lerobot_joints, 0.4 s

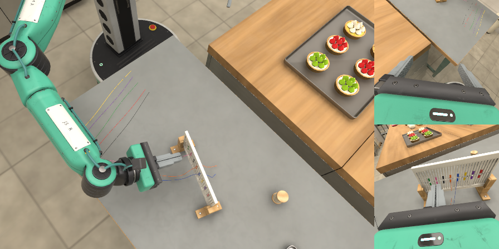R joints 84 55 -85 50 -26 73 -85, 757 -451 112, 36 85 -39, 92 -39 0, 1. L joints 59 36 -48 139 -117 80 31, 451 26 135, 39 -65 -65, -84 -55 4, 110. Torso joints 523. Camera 883 -610 828, -22 32 -92, 72 70 7
{"right_j1.pos": 84.1, "right_j2.pos": 55.4, "right_j3.pos": -85.0, "right_j4.pos": 49.6, "right_j5.pos": -25.8, "right_j6.pos": 73.3, "right_j7.pos": -85.1, "right_grip.pos": 1, "left_j1.pos": 58.7, "left_j2.pos": 36.0, "left_j3.pos": -48.0, "left_j4.pos": 138.6, "left_j5.pos": -116.8, "left_j6.pos": 80.1, "left_j7.pos": 31.3, "left_grip.pos": 100, "t1.pos": 523.2}

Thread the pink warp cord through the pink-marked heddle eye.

{"right_j1.pos": 83.4, "right_j2.pos": 54.1, "right_j3.pos": -85.5, "right_j4.pos": 50.7, "right_j5.pos": -25.4, "right_j6.pos": 70.6, "right_j7.pos": -85.2, "right_grip.pos": 5, "left_j1.pos": 58.3, "left_j2.pos": 36.1, "left_j3.pos": -48.2, "left_j4.pos": 138.6, "left_j5.pos": -117.3, "left_j6.pos": 79.8, "left_j7.pos": 31.1, "left_grip.pos": 100, "t1.pos": 526.3}
